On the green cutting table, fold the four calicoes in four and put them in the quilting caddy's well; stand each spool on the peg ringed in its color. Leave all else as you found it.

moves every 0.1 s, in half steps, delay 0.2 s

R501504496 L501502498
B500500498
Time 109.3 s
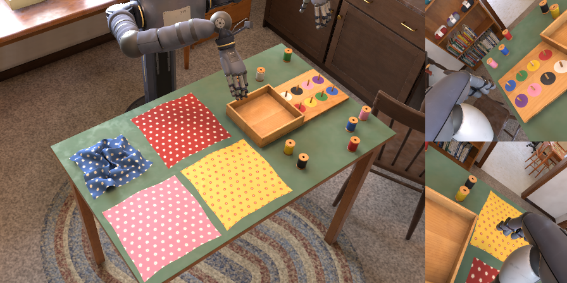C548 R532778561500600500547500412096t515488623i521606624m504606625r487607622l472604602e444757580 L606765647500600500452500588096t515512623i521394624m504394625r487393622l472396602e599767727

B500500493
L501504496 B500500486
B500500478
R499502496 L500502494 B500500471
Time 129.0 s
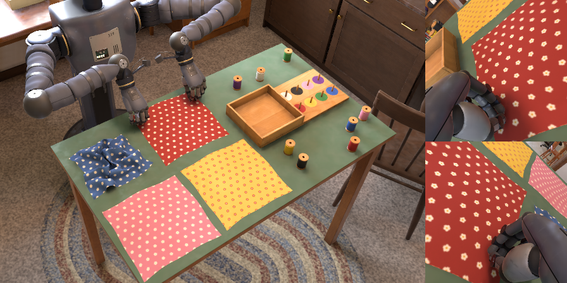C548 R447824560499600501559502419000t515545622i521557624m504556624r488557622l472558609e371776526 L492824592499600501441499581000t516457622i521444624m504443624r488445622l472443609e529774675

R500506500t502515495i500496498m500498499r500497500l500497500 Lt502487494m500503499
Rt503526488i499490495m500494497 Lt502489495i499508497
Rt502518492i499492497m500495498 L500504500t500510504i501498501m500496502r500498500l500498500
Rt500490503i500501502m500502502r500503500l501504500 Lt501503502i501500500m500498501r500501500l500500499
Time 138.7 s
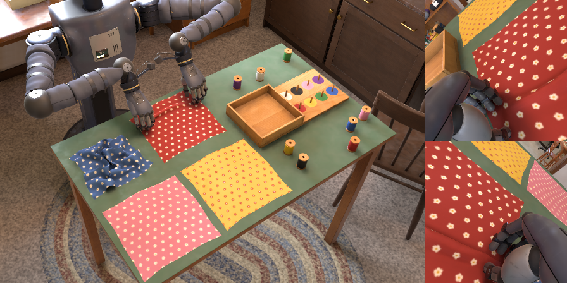C548 R452823555500600500559500419020t515530624i521565625m504566625r488562622l472565609e372776526 L492823590500600500441500581035t515479625i521428626m504430626r487430622l472428609e529774674

R506484487498500499500t500484500i500515500m500514500r500512500l501513500 L514486484t500506499i500493499m500491499r500489500
R508490482t500489500m500511500r500511500 L517490481l500493500
R511492480r500507500l500505500 L520494479
R511496480r500504500 L518498479
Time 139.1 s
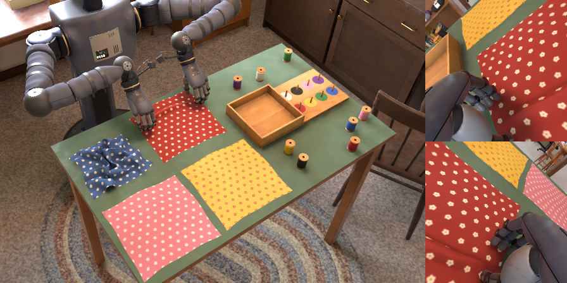C548 R453820554501600499559499419040t515519624i521574625m504574625r487574622l472576609e372775526 L494821588500600499441501581052t515487625i521419626m504420626r487422622l473421610e529773673

R511498480l499502500 L518500479499500497500
R510504478498500499500l500501500 L520504479
R510508478 L520508479
R508514482499500497500 L520514479498500499500
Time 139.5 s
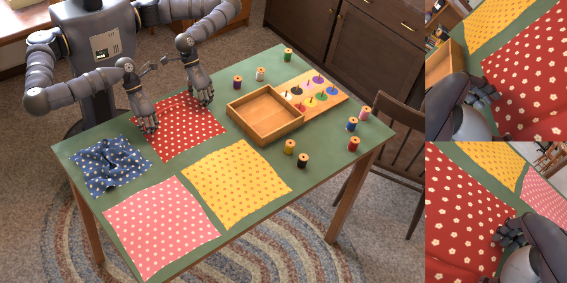C548 R455818549501600499559499419055t515512624i521582625m504582625r487582622l472584609e371774526 L498819583501600499441501581055t514488624i521418626m504418625r487418622l472416610e529773671

R510518484 L517516482
R506520487 L511520487
R504520493 L508520490
R501516496 L504518493
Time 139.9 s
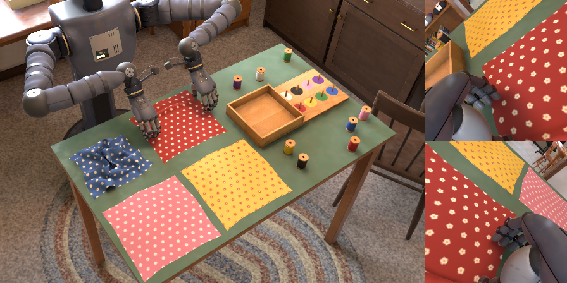C548 R457820545502600498559497419055t515511624i521582625m504582625r487582622l473584609e371775526 L502820579501600498441502581055t514488624i521418626m504418625r487418622l472416610e529774670

R500512500 L503514497
Lt501500500e499492502
hold
hold
